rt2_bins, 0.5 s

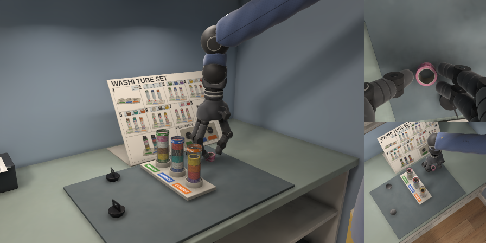R 894 -244 44, 0 0 -100, 7 100 0, 34, tips 0 -29 177, 15 27 178, -15 27 179. Base. Camera 80 304 442, 84 -45 -29, -47 -88 1

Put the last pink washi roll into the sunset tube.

0 128 127 120 128 128 128 238 128 135 127 128 122 127 128 122 127 128 128 128
